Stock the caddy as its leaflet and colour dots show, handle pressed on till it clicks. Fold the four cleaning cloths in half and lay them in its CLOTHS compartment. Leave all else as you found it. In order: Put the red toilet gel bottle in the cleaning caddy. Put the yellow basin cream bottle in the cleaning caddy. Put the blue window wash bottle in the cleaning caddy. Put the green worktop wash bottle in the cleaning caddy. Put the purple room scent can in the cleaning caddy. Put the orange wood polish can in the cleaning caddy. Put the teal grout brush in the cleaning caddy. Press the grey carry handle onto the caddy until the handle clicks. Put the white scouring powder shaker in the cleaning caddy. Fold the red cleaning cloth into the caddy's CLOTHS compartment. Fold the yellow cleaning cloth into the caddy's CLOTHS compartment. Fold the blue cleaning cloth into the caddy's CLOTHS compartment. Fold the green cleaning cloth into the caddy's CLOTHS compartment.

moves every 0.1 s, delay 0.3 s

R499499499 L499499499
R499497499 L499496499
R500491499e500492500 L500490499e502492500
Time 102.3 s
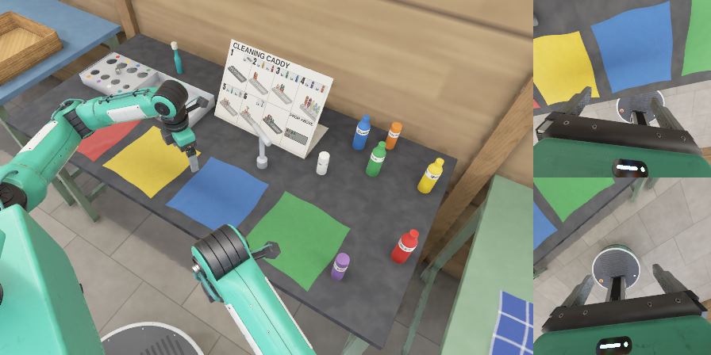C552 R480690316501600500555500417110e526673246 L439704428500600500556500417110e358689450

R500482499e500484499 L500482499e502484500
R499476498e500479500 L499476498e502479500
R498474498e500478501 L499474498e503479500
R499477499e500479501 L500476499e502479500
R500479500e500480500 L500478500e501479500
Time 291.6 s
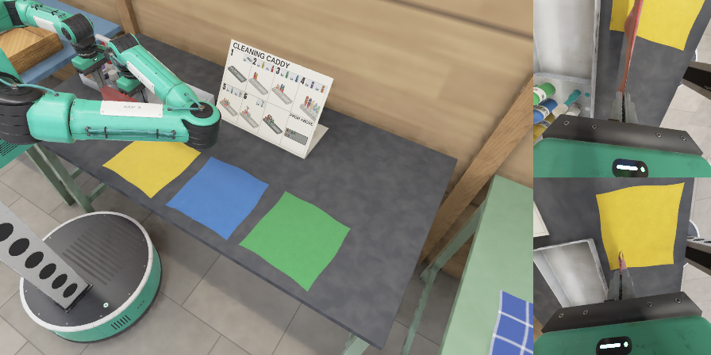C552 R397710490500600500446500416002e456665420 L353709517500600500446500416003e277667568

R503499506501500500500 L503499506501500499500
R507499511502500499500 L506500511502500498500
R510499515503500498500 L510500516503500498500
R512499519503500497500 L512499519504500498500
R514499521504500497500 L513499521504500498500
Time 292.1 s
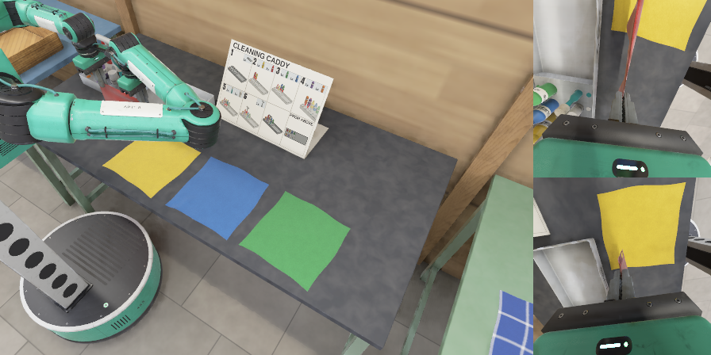C552 R397710491500600501446500416002e456665420 L354709518501600500446500416003e277667568

R514499521504500498500 L514500522504500497500
R514499521504500498500 L514499521504500497500
R514499522504500497500 L514499521504500498500e503492501
R514499522504500497500 L514499522504500498500
R514499521504500497500 L514499522504500497500
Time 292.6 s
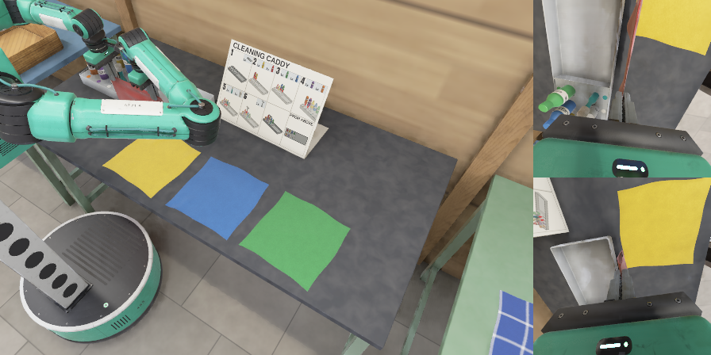C552 R405710501504600506446507416002e455665423 L362709529505600506446508416003e278665569

R514499521505500497500 L513499521504500497500
R514499521505500497500 L513499521504500497500
R514499521504500498500 L514499522505500497500
R514499521504500498500e498497510 L514499522505500498500
R514499522504500497500 L514499521504500498500
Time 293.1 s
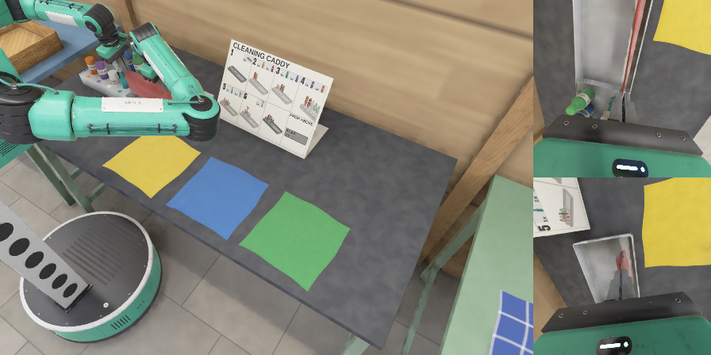C552 R414710513508599513447516417002e455665426 L370709541509599513447516417003e280662569

R513499521504500497500 L513499521504500497500
R513500521504500497500 L513500521504500497500
R513500521505500497500 L512501521504500497500
R512501521505500497500 L512501521505500497500
R512502521505500497500 L512502521505500497500
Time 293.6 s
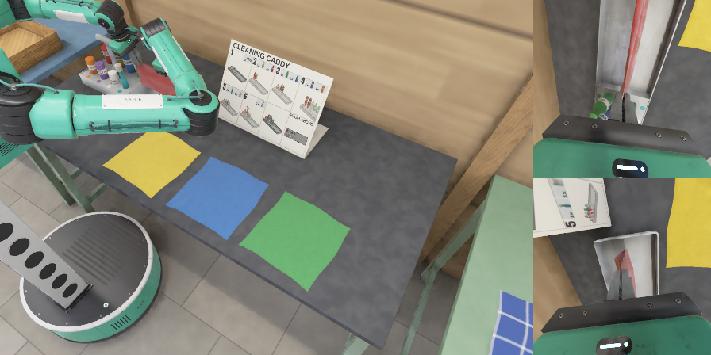C552 R422710525513597520448524418002e454664431 L379709553513597520448524418003e283661568

R512502521505500497500 L512502521505500497500
R512501521505500497500 L511502521505500497500e504497499
R511501520505500497500 L511502521506500497500
R511503519506500496500 L511503520506500496500
R510507518506500496500 L510506517505500496500
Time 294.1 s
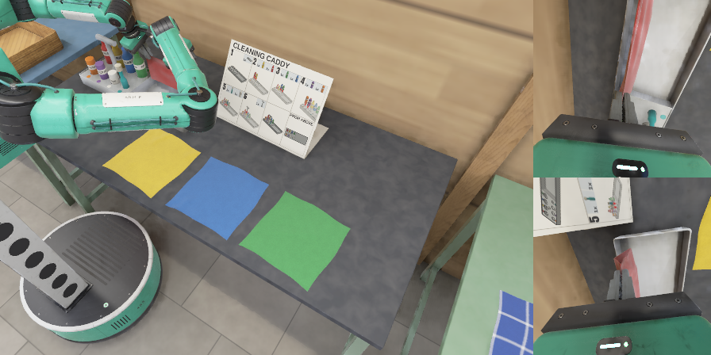C552 R430711537518594528449533420002e453665435 L387711564518594528449533421003e286661567

R505514511505500497500 L506513510505500497500
R501520504505500497500 L501520504505500497500
R498524499505500497500 L498524498505500497500
R496524495504500497500 L496524495504500497500
R493522490503500498500 L494523490
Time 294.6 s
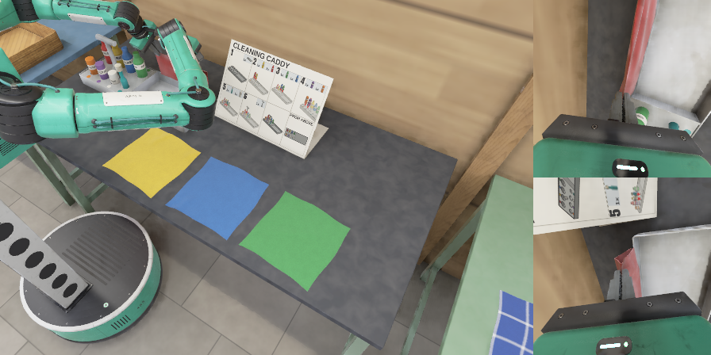C552 R436716547523590537452543424002e451668438 L393715574523590537452543424003e288662566

R490520485 L490521486501500499500
R489519482 L488519482
R488518481 L487517481
R487517480 L487517480e495508499
R487517480 L487517480
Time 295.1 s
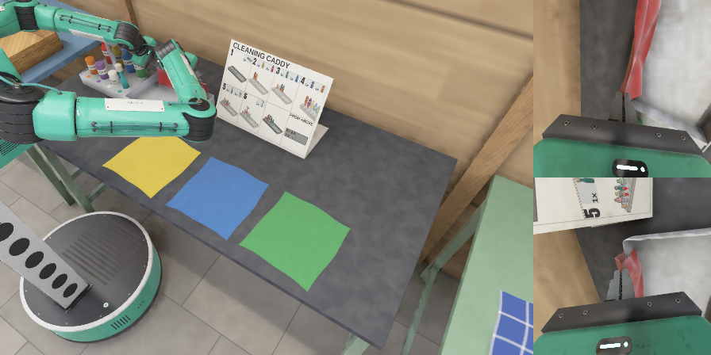C552 R434729543527587542454550427002e450675433 L391728571527587542453550427003e285670565

R487517480 L487517480
R487517480 L487517480
R487517480 L488516481
R487516481 L488517480
R488515482 L488516482
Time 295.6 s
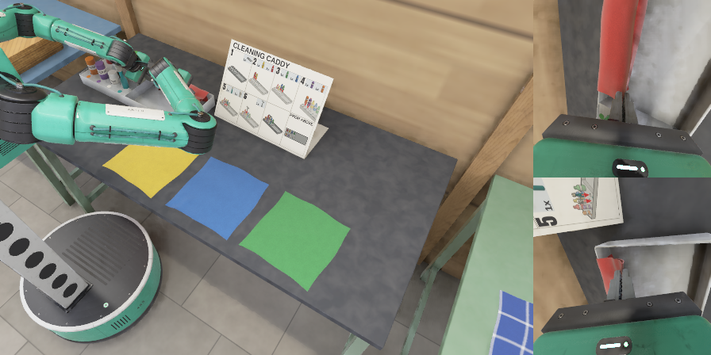C552 R427739533527587542454550427002e450679426 L384738560527587542454550427003e282676565

R489513484 L489513484
R492509488e500502496 L492509489
R495506492 L494506492
hold
R498500499
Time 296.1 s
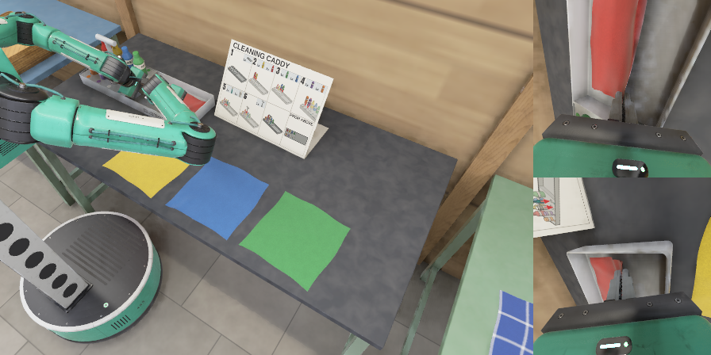C552 R421748523527587542454550427002e450684420 L378747551527587542454550427003e279682563

L499499500
hold
R499499499500500500524 L499499499500500500523
hold
hold
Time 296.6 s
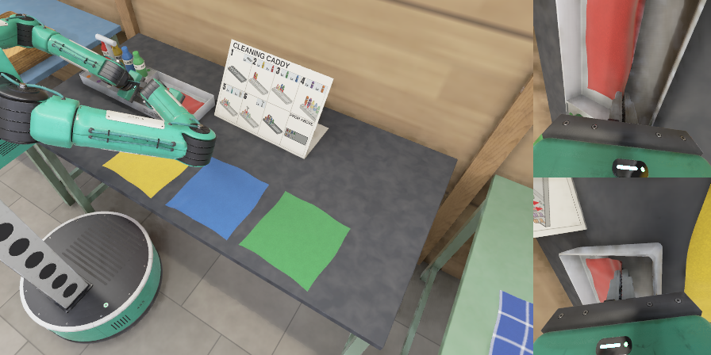C552 R420750521527587542454550427002e450684419 L377749549527587542454550427003e279684562

L499499500
hold
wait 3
R498496498 L497496498
R496492496 L496492495
R494485492 L495486492
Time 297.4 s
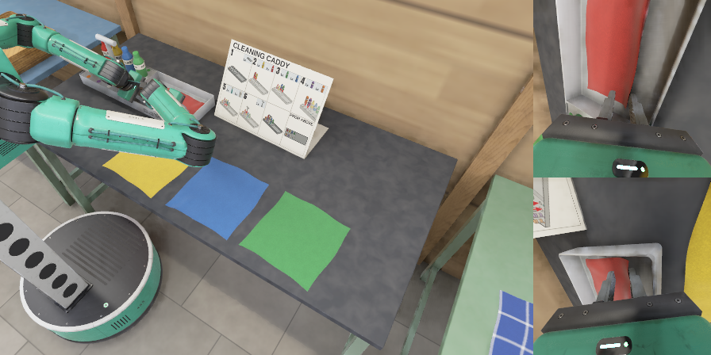C552 R420750521527587542454550427026e450684419 L377749549527587542454550427026e279684562

R493480489 L493481489e499490504
R493477488498500502500 L493477488498500501500
R495476488496500503500 L494476488496500502500
R496476489494500503500 L496476489495500503500
R497478489493500503500 L497477489494500504500
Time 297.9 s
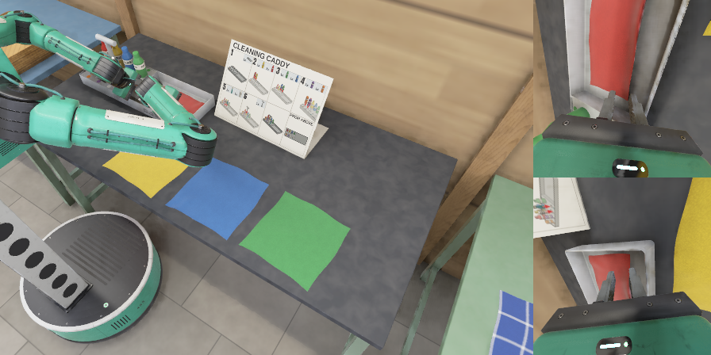C552 R417743517526587542453549427026e451682417 L375742545527587541454549427026e278681564

R498477490493500504500 L498478489493500504500
R498479489493500504500 L498479489493500504500
R498482486493500504500 L499482487493500505500
R500486484493500504500 L500486484492500505500
R501489482492500505500 L500490482492500505500
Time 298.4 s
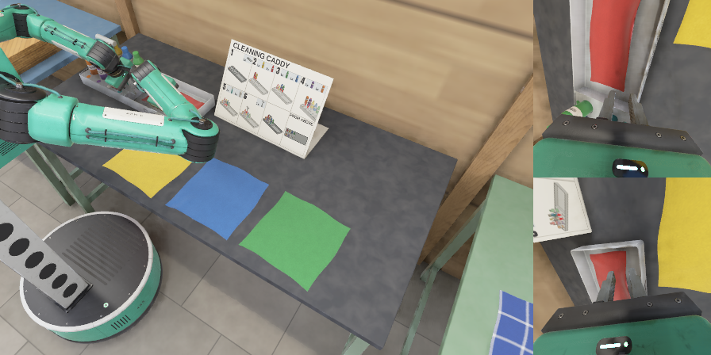C552 R416731512520593532450537422026e454675416 L373730539521593532450538422026e279676565

R501491481492501505500 L501492481492500504500
R501492481492500505500 L501492481492500504500
R501492482492500505500 L500492481492500505500
R501492481491500504500 L500492481492500505500
R501493481492500504500 L501493481493500505500
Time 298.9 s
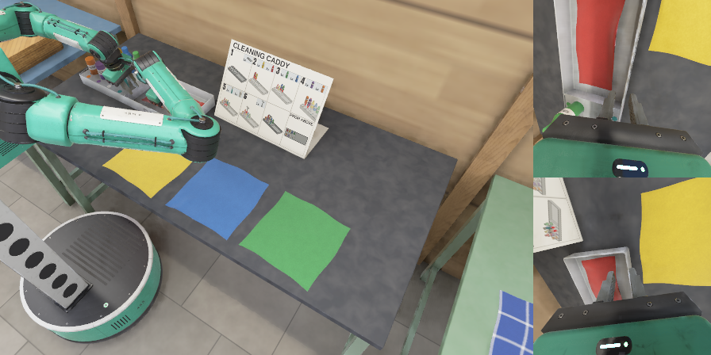C552 R417724502511598518447522418026e455670412 L373724530512598517448521418026e285674564

R501493483493500504500 L501493483493500504500
R501493485493500504500 L500494485493500504500e509498497
R500495489495500503500 L500495489495500503500
R499497493497500502500 L500496493
R499498496 L499498496499500501500
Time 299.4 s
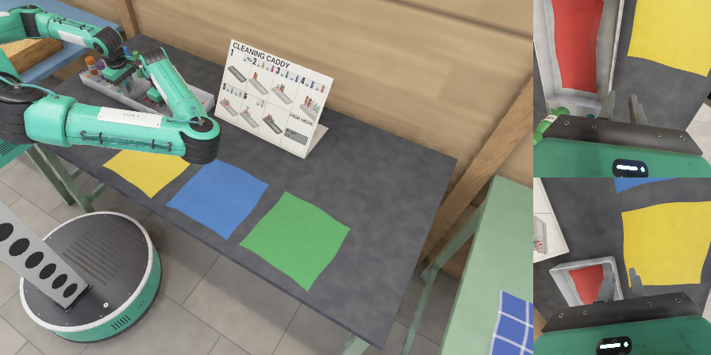C552 R418721492502600504446505416026e456666407 L374720520503600503446504416026e291675562

hold
hold
R498501495500501500524 L499501495500500499525
R498503488 L499504489500501499500
R499506479500501500500 L500507480
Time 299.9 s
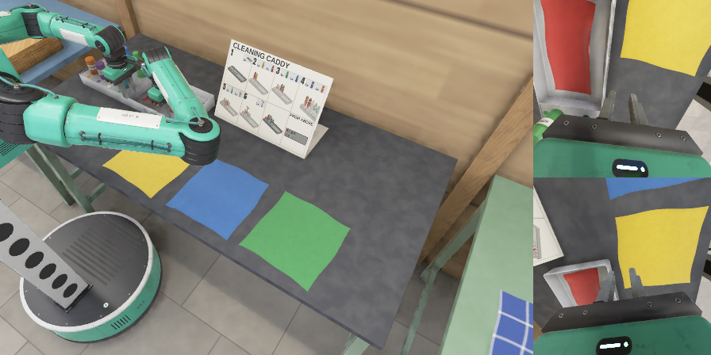C552 R418720490499600500446500416026e457665406 L374719517500600500446500416026e293674561

R499509471500502499500 L501510473500502500500
R499512465500502499500 L501513468500503500500
R498513462500502500500 L501515465500502500500
R498514462499503500500 L502516465500502500500
R499517463499503500500 L502518466500502500500
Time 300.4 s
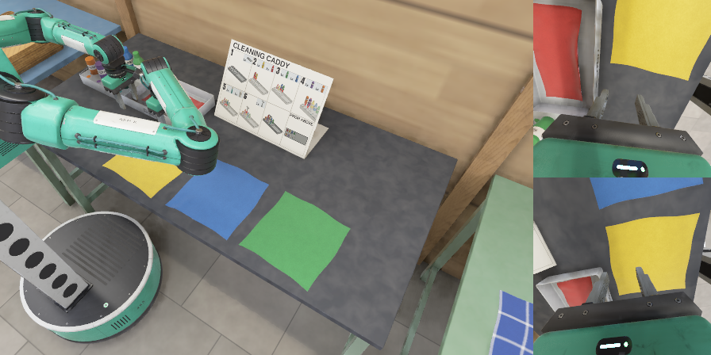C552 R417724479500600500444500417050e456664397 L375723508500600500444500417051e296677558

R499522467 L501523469500502499500
R499526471500501500500 L500527473
R500527477 L500527479
R500526482 L500525483
R500520487 L500519489
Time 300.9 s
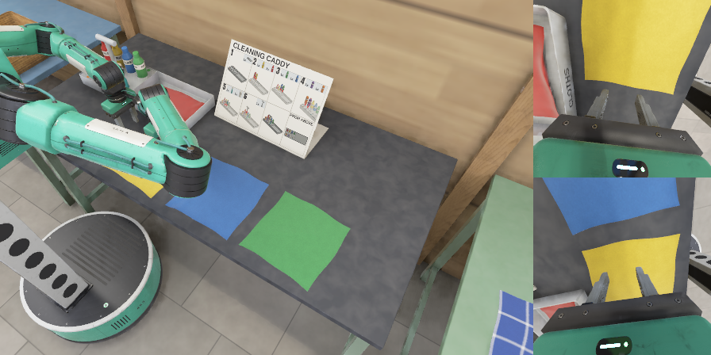C552 R417734460500600500441500419050e453660379 L376735489501600500441500419051e304684550

R499512492 L499512493
R499505496 L499505497
hold
hold
hold
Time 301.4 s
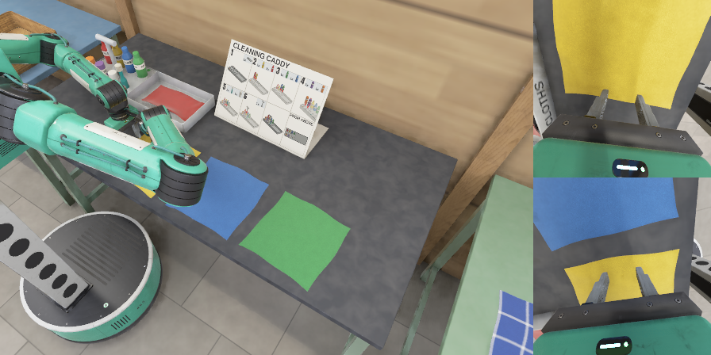C552 R417746452500600500441500420050e451660372 L376746483501600500441500419051e307691544

hold
R499501500 L499501499
R499503501 L499503500
R499506501 L499506500
R499509501 L499509501500501501500
R499511501 L499511501
R500511501e502502505 L499512501
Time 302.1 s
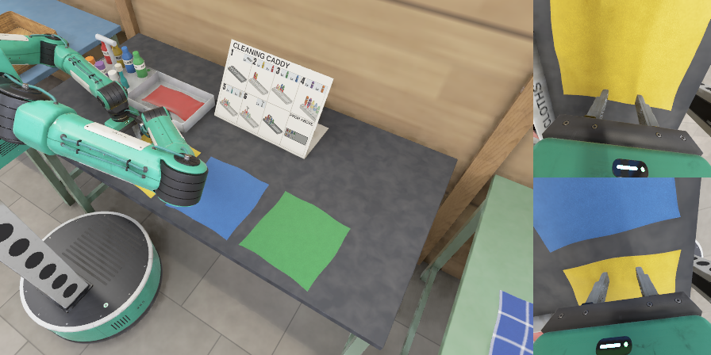C552 R417747453500600500440500420050e451661373 L377747483501600500441500419051e307692544

R500511501501500500500 L499511501
R500510501 L499509501
R499507501 L499507501
R499504500 L499505500
hold
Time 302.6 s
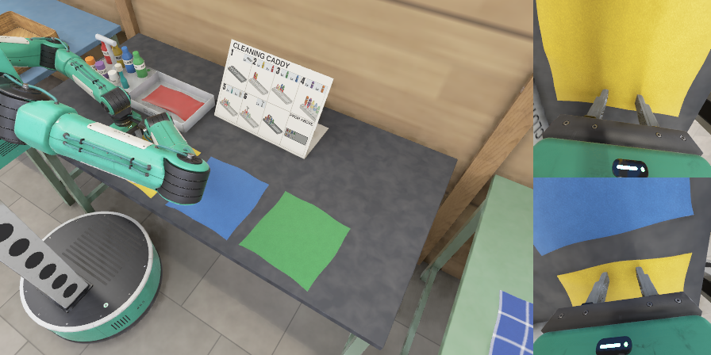C552 R418753453500600500441500420050e451663375 L377753483500600500440500420051e306694543

R499502500
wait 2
R499502500500500500497 L499502500499500500497
hold
R499501500500500501497 L499501499500500500497
R499501500500500501497
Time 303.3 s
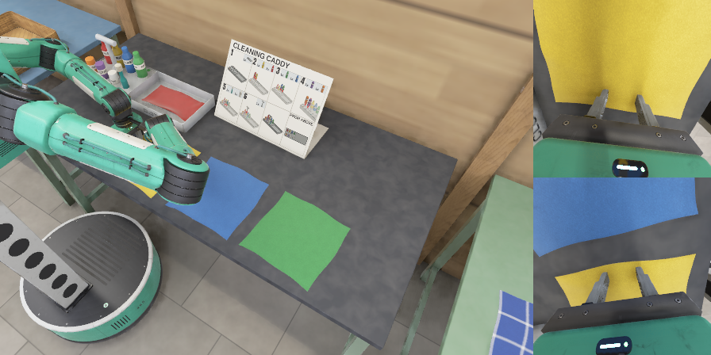C552 R418754453500600500441500420050e451663375 L377754484500600500440500420050e306695542

R498501499500500500497 L498501499499500500497
R498501499500500500497
R498501499499500500497 L499501499500500500497
R498501499499500500497
R498501499500500500497 L498501499499500500497
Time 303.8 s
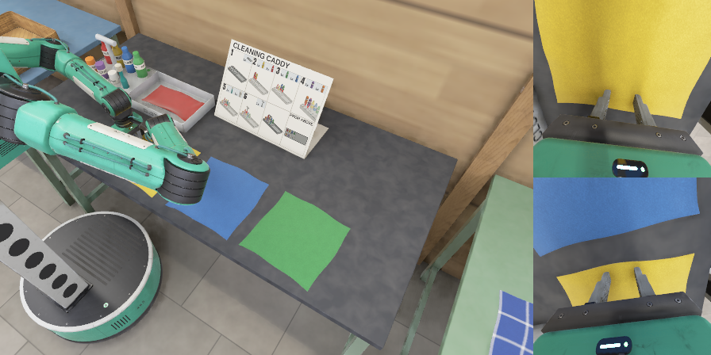C552 R418754454500600501440501420044e451663375 L377754484500600500440500420043e305695542

R498501499500500501497
L498501499500500500497
R499501499500500500497
L499501499499500500497
R498501499500500500497
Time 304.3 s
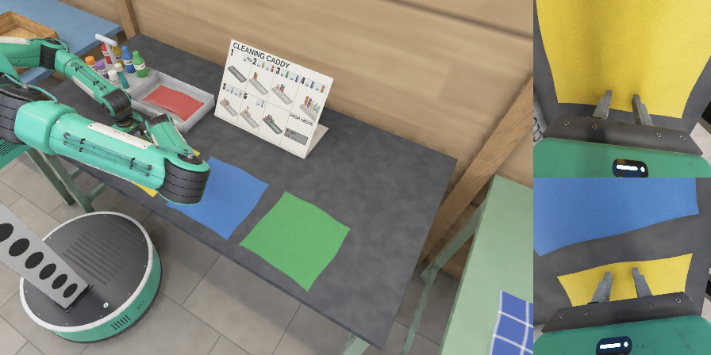C552 R418754454500600500440500420038e452663375 L377754484500600500440500420038e305695543

L499501499500500500497
R499501499499500500497
L498501499500500500497
R499501499500500500497
L499501499499500500497
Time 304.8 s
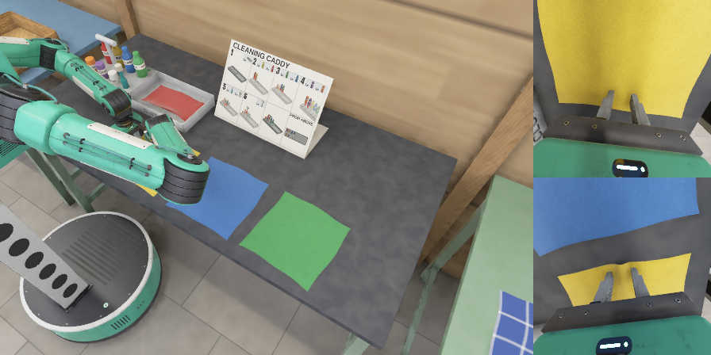C552 R418754454500600501440501420033e451663375 L377754484500600500440500420030e305695542

R498501499500500501497
L498501499500500500497
R499501499500500500497
L498502499500500500497
R498501499499500500497
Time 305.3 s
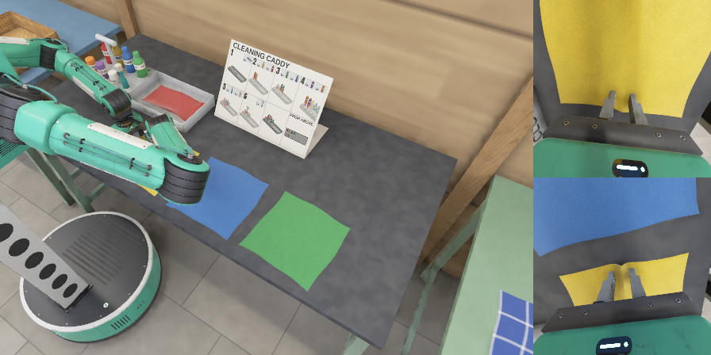C552 R418754454500600500441500420025e451663375 L377754484500600500440500420025e305695542

L498501499499500501497
R499501499500500500497
L499502499500500500497
R498501499500500500497
L498501499500500500497
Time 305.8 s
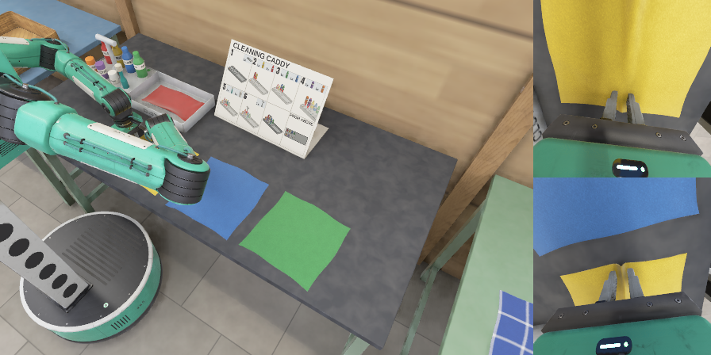C552 R418754454500600500441500420020e452664376 L377754484500600500440500420018e305695542

R499501499500500500497
L498502499499501500497
R499501499499500500497
L498501499500500500497
R499501499500500500497
